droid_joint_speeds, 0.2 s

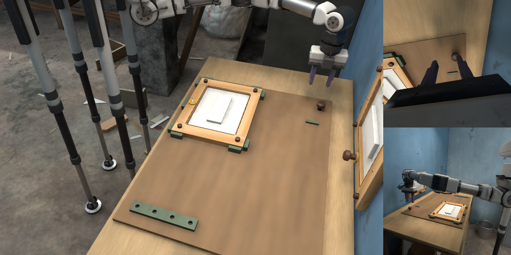R joints -11 99 96 56 79 91 -125, 875 -195 952, -1 1 -100, 98 -18 -1, 45. Torso joints 635. Base. Camera 537 -1155 1594, -8 73 -68, 100 10 -2

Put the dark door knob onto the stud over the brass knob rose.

[0.46, -0.14, 0.07, -0.72, 0.06, -0.01, 0.36, 0.59, 0.000, 0.000, 0.000, 0.00]
